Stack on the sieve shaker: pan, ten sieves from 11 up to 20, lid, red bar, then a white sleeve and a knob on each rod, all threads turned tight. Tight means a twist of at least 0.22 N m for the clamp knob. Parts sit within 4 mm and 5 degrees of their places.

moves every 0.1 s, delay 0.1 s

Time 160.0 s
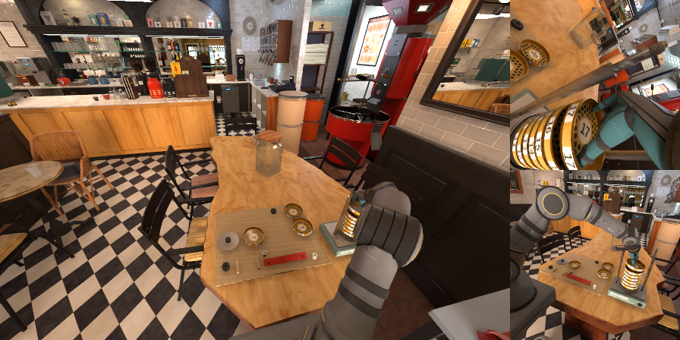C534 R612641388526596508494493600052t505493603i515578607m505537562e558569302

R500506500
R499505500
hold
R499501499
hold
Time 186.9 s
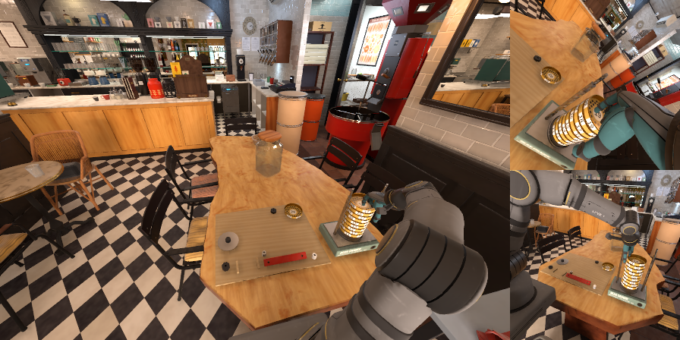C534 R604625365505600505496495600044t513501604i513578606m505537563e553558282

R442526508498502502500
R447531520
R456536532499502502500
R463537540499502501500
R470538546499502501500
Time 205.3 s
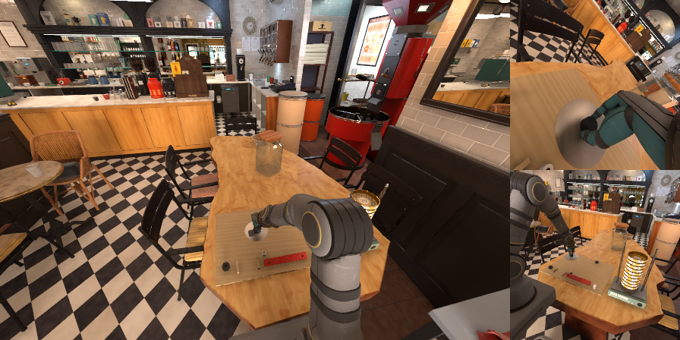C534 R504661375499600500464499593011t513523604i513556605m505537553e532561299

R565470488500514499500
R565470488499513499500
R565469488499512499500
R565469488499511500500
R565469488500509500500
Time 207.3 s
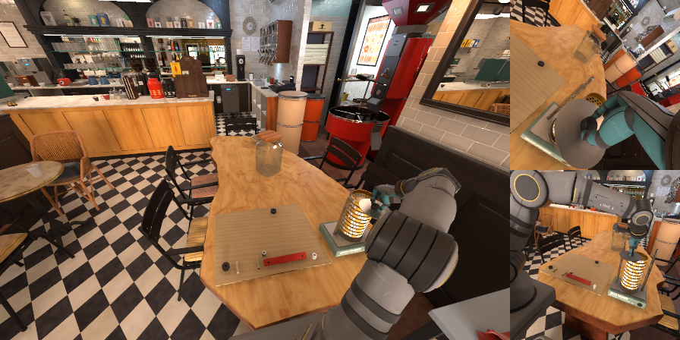C534 R613617370499600499494501600011t513523604i513556605m505538553e558564294

R508501554501501499500
R500501543
R497500525
R497500512
hold
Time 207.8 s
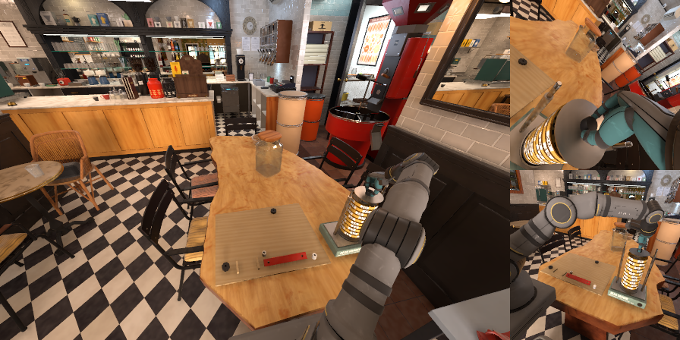C534 R615617386500600500494500600011t513523604i513556605m505538553e564575304

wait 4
R499499500
hold
hold
R499499501
hold
hold
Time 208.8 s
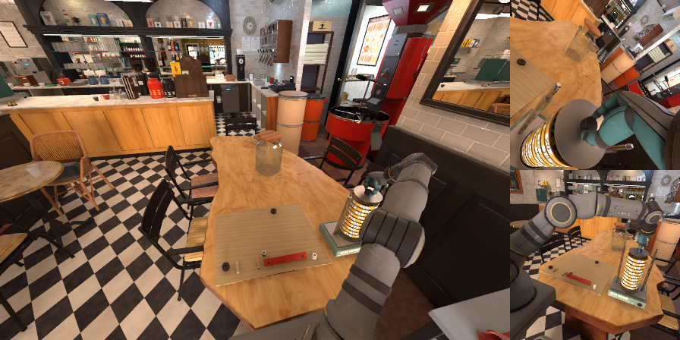C534 R614617386500600500495500600011t513523604i513556605m505538553e564575305

R500503502499500502500
R500507503499500504500
R500510503
R500509501
R500507500
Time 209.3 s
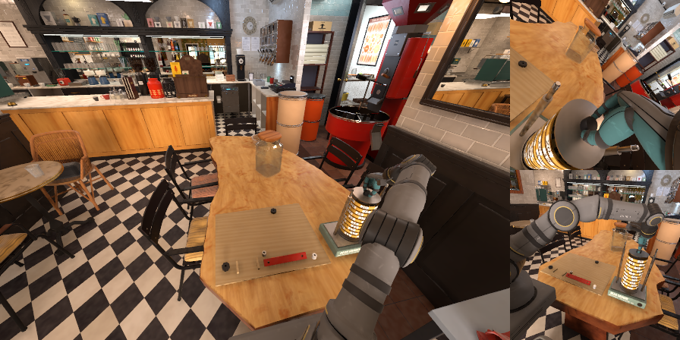C534 R614620387497600499495501600011t513523604i513556605m505538553e565577306

R500506500
R500506500
R500506499
hold
hold
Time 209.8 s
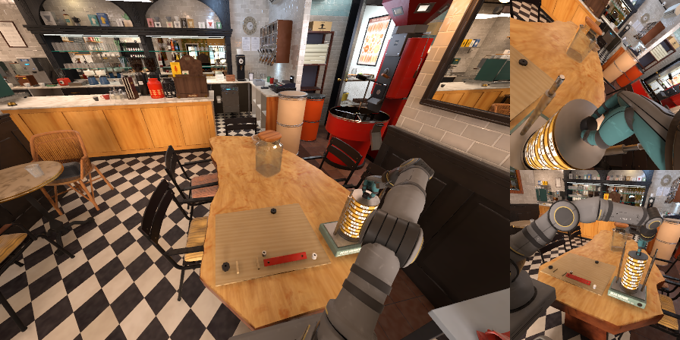C534 R614623387497600499495500600011t513523604i513556605m505538553e565577306

hold
Rt501512497i502489497
Rt500504499i500496499
Rt500499500i500501500
Rt500499500i500501500
Rt500498500i500501500
Rt500498500i500502500
Rt500493500i500505500m500500501
Ri500507500m500499505
Ri500508500
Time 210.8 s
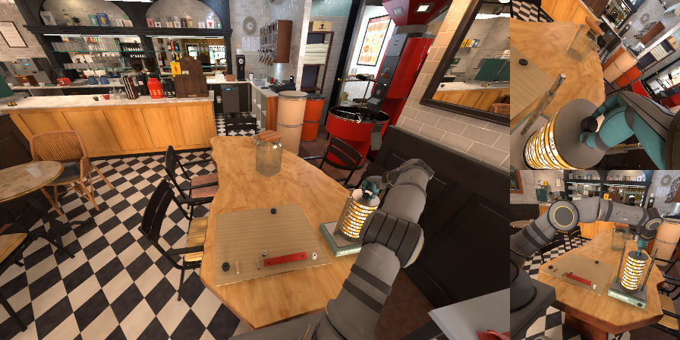C534 R614623387497600499495500600021t512517604i512562605m505538554e565577306

Ri500504500m500500505
R500499500i500501500m500500505
R500491500i500499500m500500505
R499481500i500498500
R496466497
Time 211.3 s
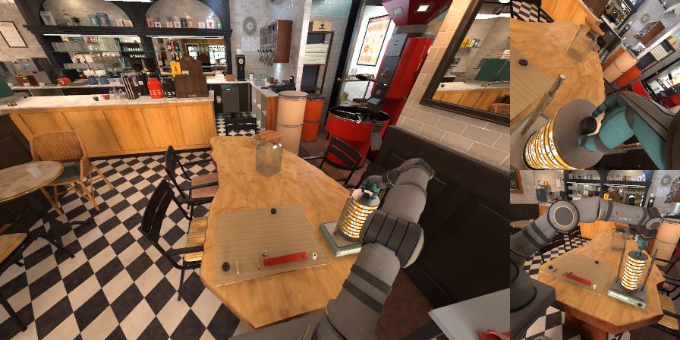C534 R614622387497600499495501600024t512514604i512566605m505537561e565577305

R492457493
R487454487
R482458482
R482467481
R485477484
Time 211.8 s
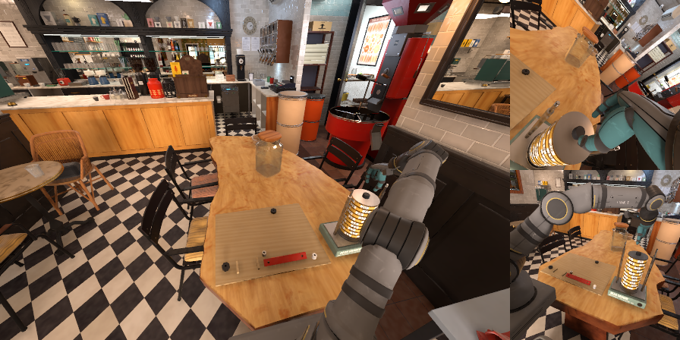C534 R609603381497600500495500600024t512514604i512565605m505537562e561570301

R491488491
hold
hold
hold
R500500500 B500499500
B496492500
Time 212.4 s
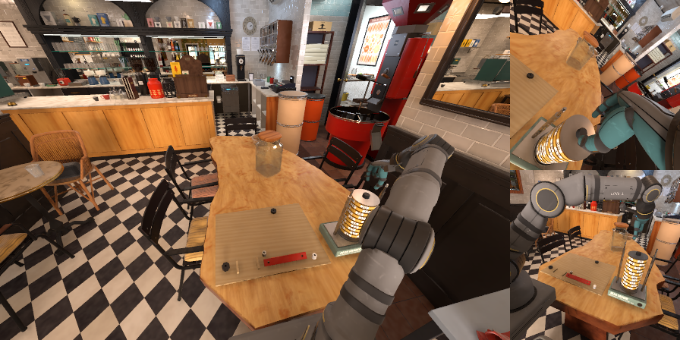C534 R607600379497600499495500600024t512514604i512565605m505537562e559567299

B488479499
B479465498
B474455498
B472451498
B474453498
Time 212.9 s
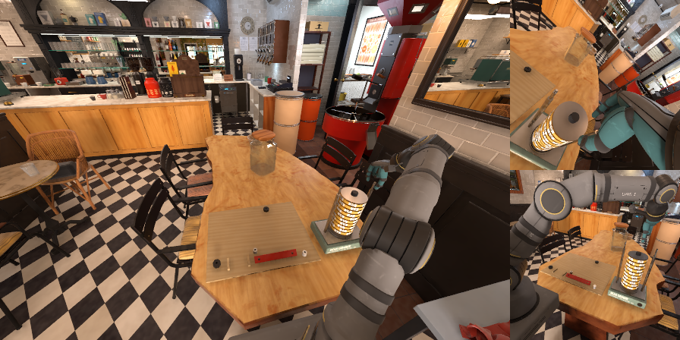C534 R607600379497600499495500600024t512514604i512565605m505537562e562567298

B479463498
B487477499
hold
hold
hold
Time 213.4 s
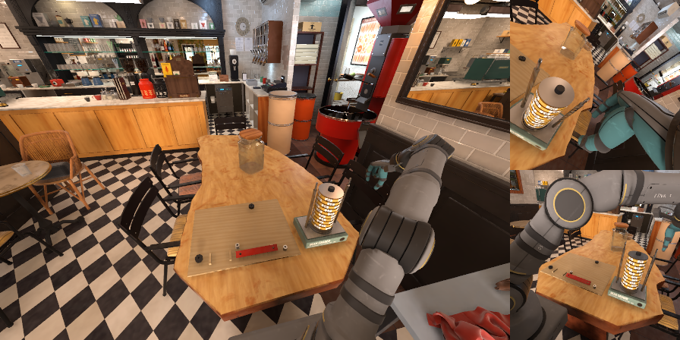C534 R606600379497600499495500600024t512514604i512565605m505537562e558567299

hold
R501500500
hold
hold
R490499495
R479499489
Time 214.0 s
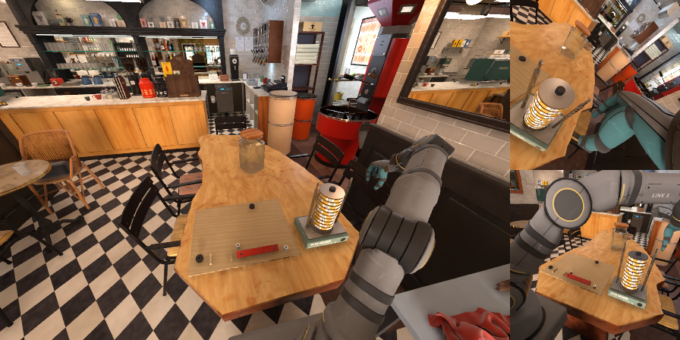C534 R607600379497600499495500600024t512514604i512565605m505537562e559567298

R462504482502502500500
R452513478503504500500
R447526477504508500500
R448537478504511500500
R449544481504514500500
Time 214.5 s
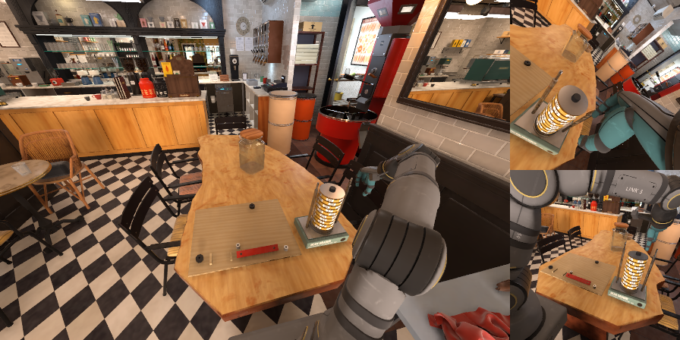C534 R590605371497600504501496600024t512514604i512564605m505537562e542555282

R449546483504515500500
R449546485505515499500
R449546486505514499500
R449547488506511498500
R450545490506508498500
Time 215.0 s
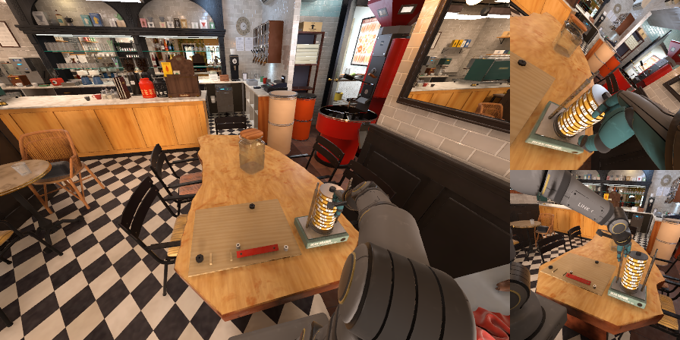C534 R571623365499599511520489597024t512514604i512564605m505537562e533553269

R456539493505504499500
R465531496504501499500
R471526498503498499500
R473525500503497499500
R471527506503494499500
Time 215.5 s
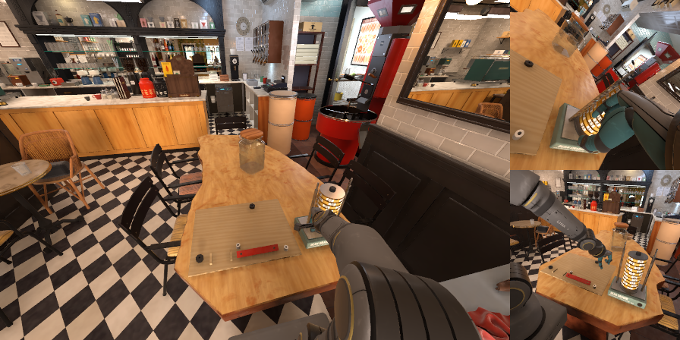C534 R553639362503598519526481595024t512514604i512564605m505537562e532553266

R469529513504492499500
R464532517505489498500
R457537517506485498500e480507548
R451541512506482499500
R447543506505480500500
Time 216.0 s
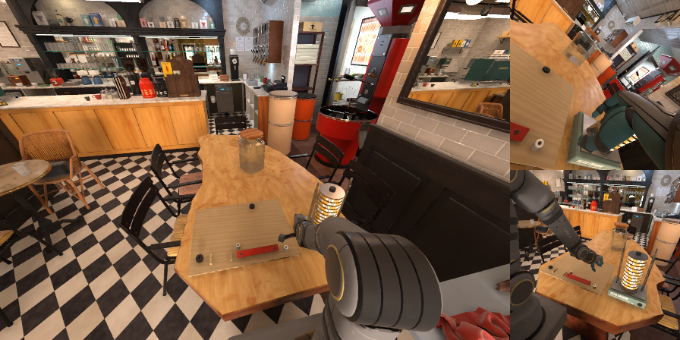C534 R537654367502597526511474596024t512514604i512564605m505537562e529555284

R447544500505481500500
R448545493505482501500
R449545490505485500500
R451544489504489501500
R457540492503493500500
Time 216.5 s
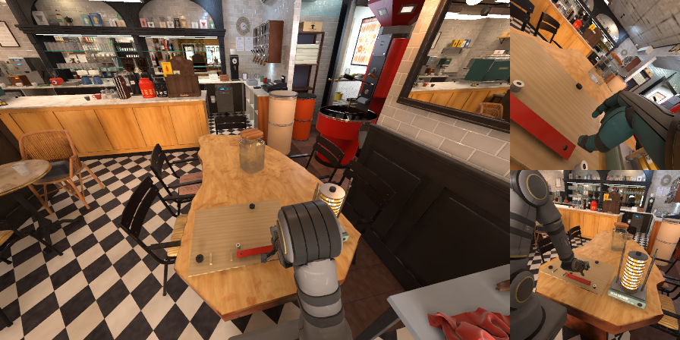C534 R514673366495594532486467593024t512514604i512564605m505537562e516565302

R468534496
R479524500
hold
hold
R500500501
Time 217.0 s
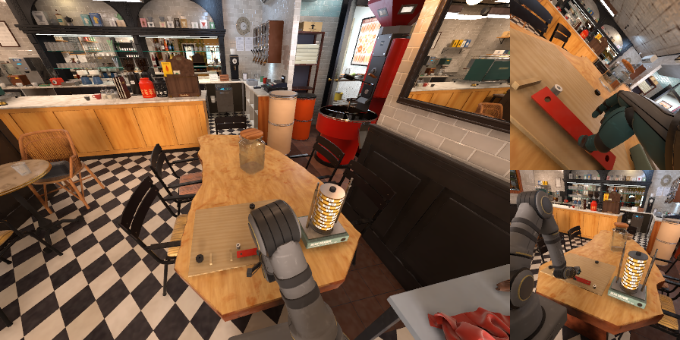C534 R503684365494594534482465592024t512514604i512564605m505537562e508573308

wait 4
R501500500
hold
hold
R501507502
R502515504
R501519506
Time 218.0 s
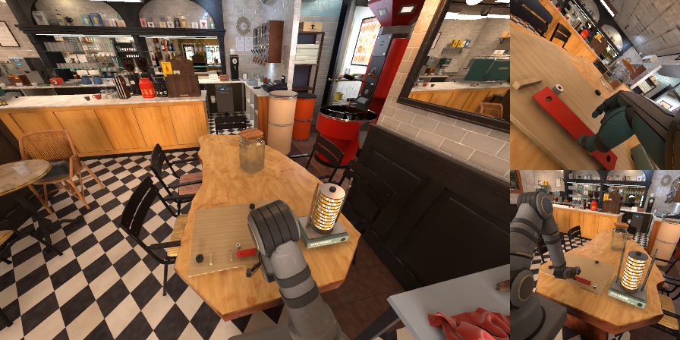C534 R503685366494594534482465592024t512514604i512564605m505537562e508575310

R501518506
R500511504
hold
hold
hold
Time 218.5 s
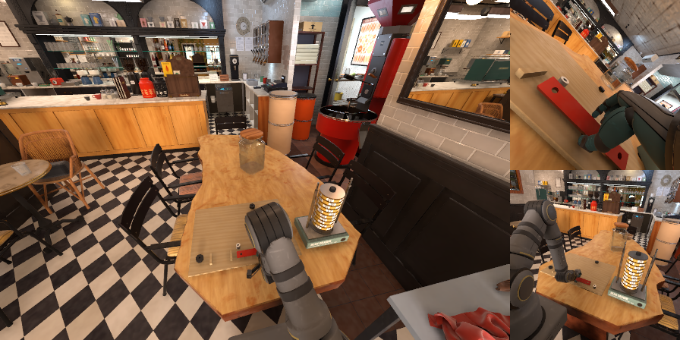C534 R503691367494594534482466592023t512515604i512564605m505537562e506579314

Rt500502500i500497500
Rt500504500i500495500
Ri500495500
Rt500504500i500495500
Rt500504500i500495500
Rt500504500i500499500
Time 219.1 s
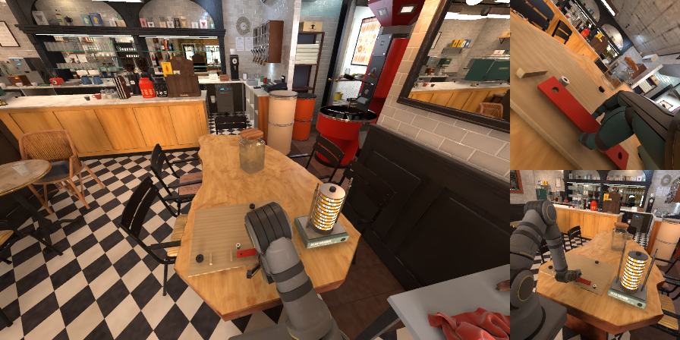C534 R503691367494594534482466592017t513519604i513559605m505537562e506580314

Rt500499500i500499500
Rt501503499i501495499
Rt501507499i502490498m500500497
Rt501511498i502488497
R500498500
R500488500t501511497i501489497m500500497
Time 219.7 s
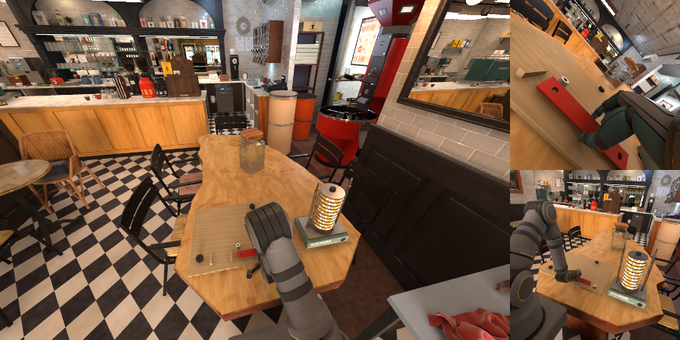C534 R503691367494594534482465592014t513520604i513557605m505537560e506579314

R502475501
R508459500499501500500t501508498m500500497
R515447500497502500500t501508498m500500497
R524441499495504500500
R532441499494506499500m500500498
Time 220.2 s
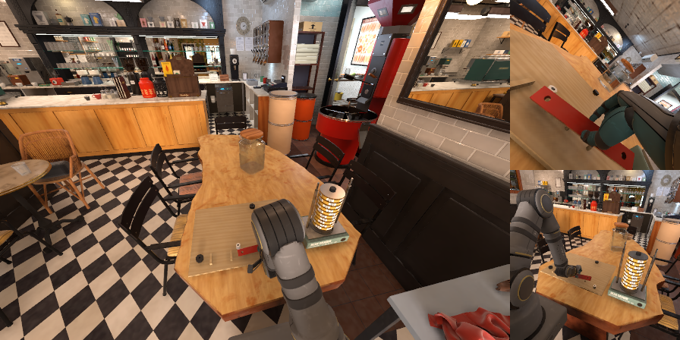C534 R506677367494594532483467593010t513522604i514552604m506537556e515565301

R537442500493507499500m500500498
R539443502493508499500
R539443503492509499500m500501498
R539443505492509499500
R538443506491508500500
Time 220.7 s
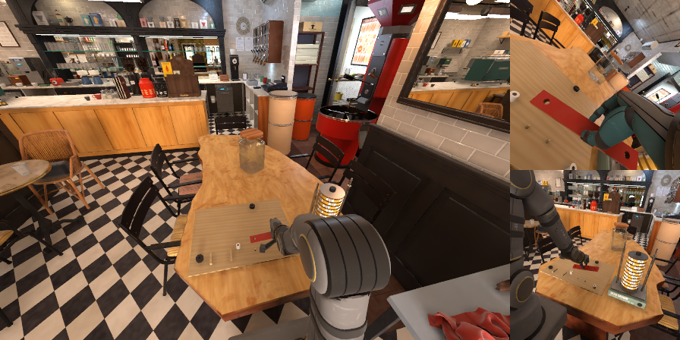C534 R520655367498597524492476597010t513523604i514552604m506537553e528555282

R538443508491506500500
R538442510490504500500e506499477
R538442511490501499500e501500488
R538442513490499499500
R537444514491496500500
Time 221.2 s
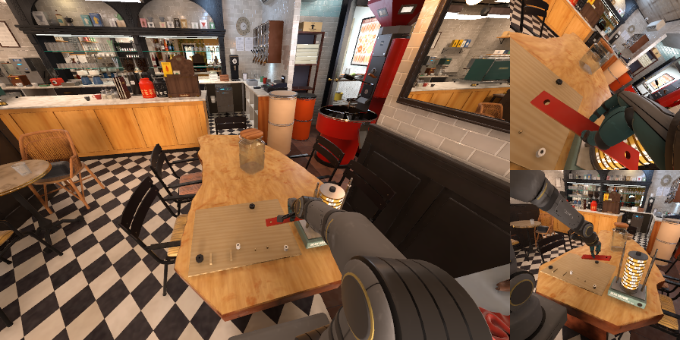C534 R537629370500600509500491600010t513523604i514552604m506538552e534553268

R540446516491494500500
R542451518491492500500
R547459523492492499500
R551470528492491499500
R555482534493492499500
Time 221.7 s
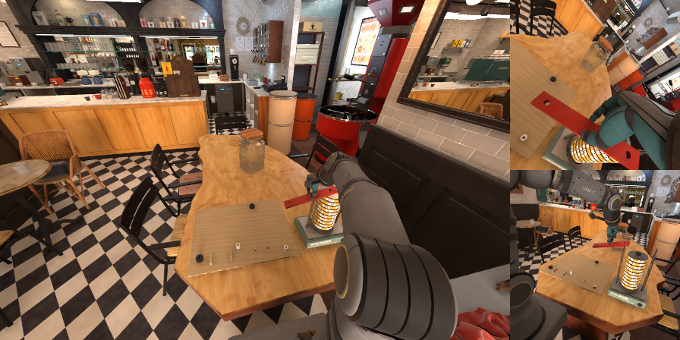C534 R553609376500600497491503600010t512523604i514552604m506538552e534553277

R556491538494492499500t501510498i501492498
R554497541495494499500
R550499540496496499500
R540503533497498499500i500495499
R528505524t500503500
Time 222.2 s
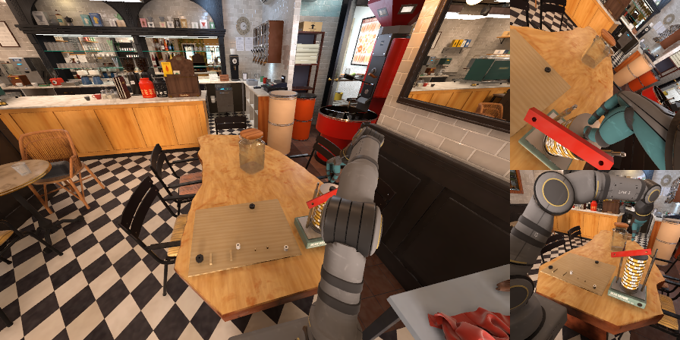C534 R578604392502599487481514597000t513531602i515545602m506538552e546571310

R514504513t499497502i499505503m500499510
R506501506t499498502i499504503
R501499502t499499502i499502502
Rt500502501i500497501
Rt500504500i501495500
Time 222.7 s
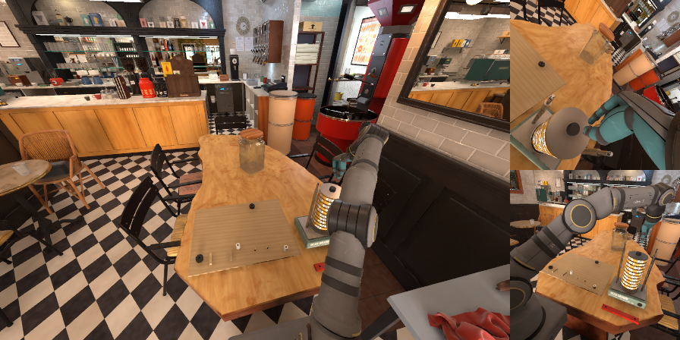C534 R583606397503599486480514597000t513530604i513548605m506537562e551577314

R500500500t500505500i501494499
Rt500505500
R501499495t500494500i499507500
R503498485t500488500i498513500
R505497470t500483500i499518500
